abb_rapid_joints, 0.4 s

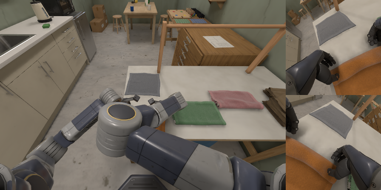R joints -58 89 118 99 -54 -52 -56, 480 -97 825, -19 15 -97, 98 0 -19, 34, tips 15 22 124, 21 71 125, 4 71 125, -13 72 122, -28 74 109. L joints 38 45 -75 99 31 -84 50, 484 86 843, -19 -16 -97, -98 0 20, 34, tips 15 -22 124, 21 -71 125, 4 -72 126, -12 -71 122, -27 -73 109. Torso joints 559. Base. Head 0 48. Camera 112 1 1418, 67 0 -74, 0 -100 0
T_ROB_R: MoveAbsJ [-58.0,88.8,117.9,99.4,-54.0,-51.7,-55.9], vmax, fine, tool0;
T_ROB_R: g_MoveTo 33.8;
T_ROB_R: Set_thumb [14.9,22.4,124.4];
T_ROB_R: Set_index [20.9,71.4,125.3];
T_ROB_R: Set_middle [4.2,71.1,125.3];
T_ROB_R: Set_ring [-12.9,71.8,121.8];
T_ROB_R: Set_little [-27.9,73.7,109.1];
T_ROB_L: MoveAbsJ [37.9,44.5,-74.9,99.5,31.1,-84.0,50.4], vmax, fine, tool0;
T_ROB_L: g_MoveTo 34.1;
T_ROB_L: Set_thumb [14.5,-22.2,124.5];
T_ROB_L: Set_index [21.0,-71.1,125.4];
T_ROB_L: Set_middle [4.1,-71.5,125.6];
T_ROB_L: Set_ring [-12.3,-71.5,121.7];
T_ROB_L: Set_little [-27.5,-73.5,109.2];
Set_torso [558.8];
Set_base [0.0,0.0,0.0];
Set_head [0.0,48.0];

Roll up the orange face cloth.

T_ROB_R: g_MoveTo 33.4;
T_ROB_R: Set_thumb [15.2,22.1,124.4];
T_ROB_R: Set_index [20.9,71.1,125.3];
T_ROB_R: Set_middle [4.2,71.3,125.3];
T_ROB_R: Set_ring [-12.8,71.9,121.8];
T_ROB_R: Set_little [-27.9,73.9,109.1];
T_ROB_L: MoveAbsJ [38.3,43.5,-75.6,98.4,30.2,-82.4,49.8], vmax, fine, tool0;
T_ROB_L: g_MoveTo 34.5;
T_ROB_L: Set_thumb [14.6,-21.9,124.5];
T_ROB_L: Set_index [21.0,-71.8,125.4];
T_ROB_L: Set_middle [4.1,-71.4,125.6];
Set_base [0.0,-0.1,0.0];
Set_head [0.1,48.0];
